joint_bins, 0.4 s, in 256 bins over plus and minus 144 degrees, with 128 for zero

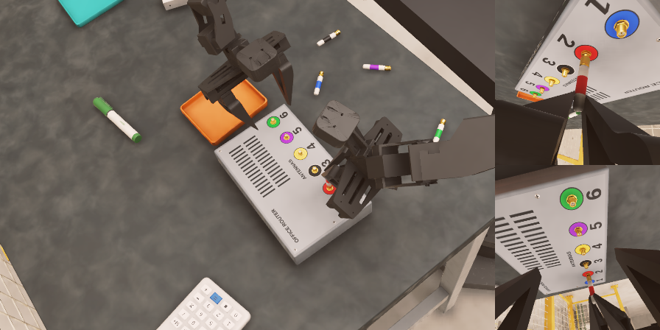R joints 25 37 68 33 67 -80, 520 -143 112, -5 52 -85, -100 -7 1, 66. L joints 42 40 70 29 31 -43, 509 -5 99, 32 -62 -72, 91 42 4, 8. Camera 708 358 916, -11 -48 -87, -83 53 -18

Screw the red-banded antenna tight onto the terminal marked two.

128 128 128 128 128 128 253 122 138 109 141 154 101 13
